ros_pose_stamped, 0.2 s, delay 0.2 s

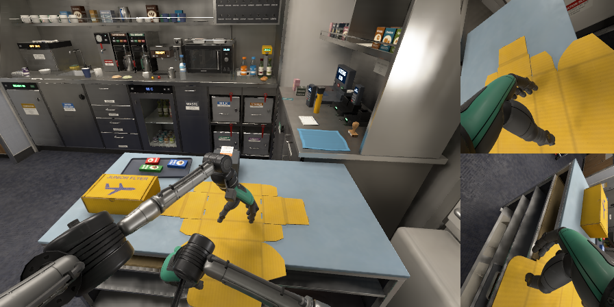R 370 188 26, 28 -25 -93, 15 97 -21, 40, tips 15 19 124, 24 74 125, 6 75 125, -10 40 66, -22 39 59. L 578 110 49, -12 23 -97, -44 86 26, 90, tips 15 5 125, 21 -100 126, 4 -100 125, -12 -100 122, -28 -97 105. Base. Head 13 30. Camera 100 20 594, 83 19 -53, 22 -98 -1
right_pose: {position: {x: 0.3704, y: 0.1882, z: 0.0255}, orientation: {x: 0.060, y: 0.980, z: -0.116, w: 0.148}}
right_gripper: {position: 0.0402}
right_thumb: {thumb_x: 0.0151, thumb_y: 0.0191, thumb_z: 0.1241}
right_index: {index_x: 0.0238, index_y: 0.0740, index_z: 0.1252}
right_middle: {middle_x: 0.0059, middle_y: 0.0746, middle_z: 0.1249}
right_ring: {ring_x: -0.0099, ring_y: 0.0404, ring_z: 0.0662}
right_little: {little_x: -0.0218, little_y: 0.0387, little_z: 0.0593}
left_pose: {position: {x: 0.5777, y: 0.1100, z: 0.0491}, orientation: {x: 0.231, y: -0.964, z: -0.128, w: 0.031}}
left_gripper: {position: 0.0897}
left_thumb: {thumb_x: 0.0149, thumb_y: 0.0051, thumb_z: 0.1245}
left_index: {index_x: 0.0209, index_y: -0.0996, index_z: 0.1256}
left_middle: {middle_x: 0.0040, middle_y: -0.0996, middle_z: 0.1252}
left_ring: {ring_x: -0.0125, ring_y: -0.1000, ring_z: 0.1216}
left_little: {little_x: -0.0277, little_y: -0.0974, little_z: 0.1055}
base: {forward: 0.0000, left: 0.0000, turn_left: 0.000}
head: {pan: 0.219, tilt: 0.526}

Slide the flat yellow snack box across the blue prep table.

right_pose: {position: {x: 0.3708, y: 0.1887, z: 0.0073}, orientation: {x: 0.057, y: 0.981, z: -0.115, w: 0.148}}
right_gripper: {position: 0.0399}
right_thumb: {thumb_x: 0.0151, thumb_y: 0.0197, thumb_z: 0.1239}
right_index: {index_x: 0.0238, index_y: 0.0741, index_z: 0.1251}
right_middle: {middle_x: 0.0059, middle_y: 0.0739, middle_z: 0.1249}
right_ring: {ring_x: -0.0099, ring_y: 0.0406, ring_z: 0.0662}
right_little: {little_x: -0.0210, little_y: 0.0391, little_z: 0.0592}
left_pose: {position: {x: 0.5785, y: 0.1098, z: 0.0328}, orientation: {x: 0.233, y: -0.964, z: -0.126, w: 0.028}}
left_gripper: {position: 0.0901}
left_thumb: {thumb_x: 0.0149, thumb_y: 0.0055, thumb_z: 0.1244}
left_index: {index_x: 0.0208, index_y: -0.0993, index_z: 0.1253}
left_middle: {middle_x: 0.0041, middle_y: -0.0993, middle_z: 0.1250}
left_ring: {ring_x: -0.0125, ring_y: -0.1005, ring_z: 0.1214}
left_little: {little_x: -0.0277, little_y: -0.0972, little_z: 0.1055}
